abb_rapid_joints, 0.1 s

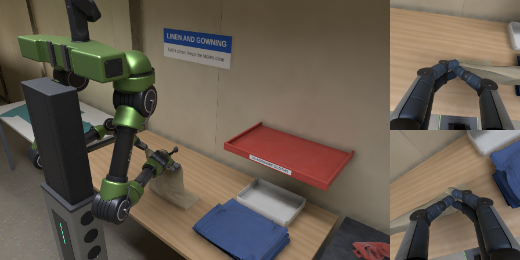R joints -20 -38 132 36 -32 97, 393 -108 294, 71 -1 -71, -28 -92 -27, 0, tips 0 -10 143, 12 3 146, -12 1 146. L joints -5 -36 138 42 -62 71, 390 138 316, 71 0 -71, 0 -100 0, 0, tips 0 6 143, 12 -2 145, -12 -2 145. Torso joints 803. Base. Camera -524 -1007 1107, 69 58 -43, 65 -76 1
T_ROB_R: MoveAbsJ [-19.8,-37.9,132.0,35.8,-31.8,96.6], vmax, fine, tool0;
T_ROB_R: g_MoveTo 0.0;
T_ROB_R: Set_thumb [0.0,-10.1,143.4];
T_ROB_R: Set_index [11.5,2.9,145.8];
T_ROB_R: Set_middle [-11.5,1.2,145.7];
T_ROB_L: MoveAbsJ [-4.7,-35.9,138.0,42.4,-62.1,71.5], vmax, fine, tool0;
T_ROB_L: g_MoveTo 0.0;
T_ROB_L: Set_thumb [0.0,6.0,142.8];
T_ROB_L: Set_index [11.5,-1.9,145.4];
T_ROB_L: Set_middle [-11.5,-2.2,144.5];
Set_torso [803.4];
Set_base [0.0,0.0,0.0];

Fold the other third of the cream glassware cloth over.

T_ROB_R: MoveAbsJ [-23.4,-41.6,132.3,34.4,-26.6,97.8], vmax, fine, tool0;
T_ROB_R: g_MoveTo 0.3;
T_ROB_R: Set_thumb [0.0,13.7,129.6];
T_ROB_R: Set_index [11.5,-16.5,134.6];
T_ROB_R: Set_middle [-11.5,-18.3,134.0];
T_ROB_L: MoveAbsJ [-5.2,-40.3,138.7,43.7,-59.1,67.6], vmax, fine, tool0;
T_ROB_L: Set_thumb [0.0,-16.0,129.5];
T_ROB_L: Set_index [11.5,17.1,134.6];
T_ROB_L: Set_middle [-11.5,14.4,134.8];
